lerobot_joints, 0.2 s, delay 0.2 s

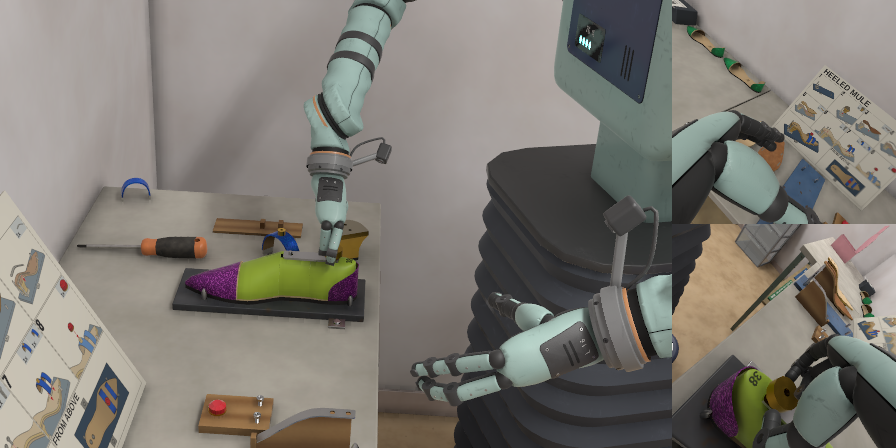R joints 38 66 -77 109 83 -30 -21, 330 -197 76, 0 -1 -100, 29 96 -1, 19, tips 14 17 91, 14 62 92, 5 36 62. L joints -22 40 26 130 90 -65 87, 352 342 312, 40 -84 -36, -80 -51 31, 81, tips 13 10 103, 18 -89 104, 3 -89 105. Torso joints 386. Base. Camera 624 958 769, -22 -85 -47, -97 23 5
{"right_j1.pos": 38.0, "right_j2.pos": 65.6, "right_j3.pos": -76.9, "right_j4.pos": 109.1, "right_j5.pos": 83.5, "right_j6.pos": -30.3, "right_j7.pos": -20.7, "right_grip.pos": 24, "right_thumb_x.pos": 13.9, "right_thumb_y.pos": 17.0, "right_thumb_z.pos": 90.9, "right_index_x.pos": 13.8, "right_index_y.pos": 61.8, "right_index_z.pos": 91.8, "right_middle_x.pos": 5.3, "right_middle_y.pos": 36.2, "right_middle_z.pos": 62.0, "left_j1.pos": -21.5, "left_j2.pos": 40.1, "left_j3.pos": 26.0, "left_j4.pos": 130.2, "left_j5.pos": 90.3, "left_j6.pos": -65.2, "left_j7.pos": 87.2, "left_grip.pos": 100, "left_thumb_x.pos": 12.7, "left_thumb_y.pos": 10.3, "left_thumb_z.pos": 103.3, "left_index_x.pos": 17.8, "left_index_y.pos": -89.0, "left_index_z.pos": 104.3, "left_middle_x.pos": 3.4, "left_middle_y.pos": -89.5, "left_middle_z.pos": 105.3, "t1.pos": 385.8, "forward.pos": 0.0, "left.pos": 0.0, "turn_left.pos": 0.0}

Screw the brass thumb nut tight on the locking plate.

{"right_j1.pos": 46.2, "right_j2.pos": 57.4, "right_j3.pos": -77.7, "right_j4.pos": 94.7, "right_j5.pos": 125.4, "right_j6.pos": -62.3, "right_j7.pos": -72.5, "right_grip.pos": 24, "right_thumb_x.pos": 13.9, "right_thumb_y.pos": 17.0, "right_thumb_z.pos": 90.9, "right_index_x.pos": 13.8, "right_index_y.pos": 61.8, "right_index_z.pos": 91.8, "right_middle_x.pos": 5.4, "right_middle_y.pos": 36.2, "right_middle_z.pos": 62.1, "left_j1.pos": -21.5, "left_j2.pos": 40.2, "left_j3.pos": 26.0, "left_j4.pos": 130.2, "left_j5.pos": 90.5, "left_j6.pos": -65.2, "left_j7.pos": 87.2, "left_grip.pos": 100, "left_thumb_x.pos": 12.7, "left_thumb_y.pos": 10.2, "left_thumb_z.pos": 103.3, "left_index_x.pos": 17.8, "left_index_y.pos": -89.0, "left_index_z.pos": 104.3, "left_middle_x.pos": 3.4, "left_middle_y.pos": -89.4, "left_middle_z.pos": 105.3, "t1.pos": 385.7, "forward.pos": 0.0, "left.pos": 0.0, "turn_left.pos": 0.0}
